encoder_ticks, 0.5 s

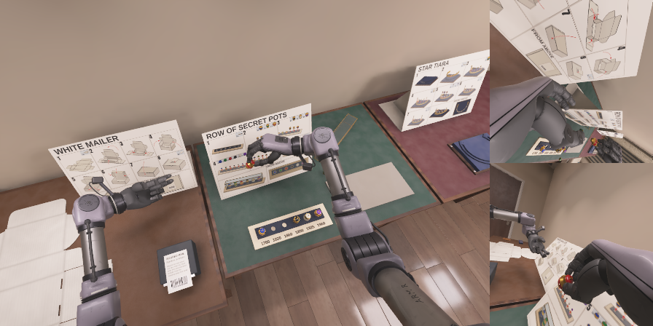R joints 25 15 79 84 -77 -49, 577 -160 226, 2 65 -76, 55 63 56, 11, tips 15 34 124, 22 61 125, 5 58 124, -12 43 56, -28 40 51. L joints 25 10 74 71 -77 77, 603 136 216, 8 -99 14, -47 8 88, 50, tips 15 -14 124, 23 -80 125, 5 -80 125, -11 -40 66, -27 -38 59. Torso joints 581. Base. Head -17 60. Camera 223 -20 877, 47 -15 -87, -30 -96 0
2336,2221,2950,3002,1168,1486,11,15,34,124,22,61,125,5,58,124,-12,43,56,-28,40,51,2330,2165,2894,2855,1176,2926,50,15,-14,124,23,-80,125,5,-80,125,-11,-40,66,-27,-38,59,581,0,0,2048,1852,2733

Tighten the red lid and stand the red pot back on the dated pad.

2502,2159,2744,3166,1134,1331,0,17,47,120,21,49,121,5,55,122,-12,43,56,-28,40,51,2543,2080,2670,2885,1055,3074,51,15,-14,124,23,-80,125,5,-80,125,-11,-40,65,-27,-38,59,581,0,0,2048,1852,2733
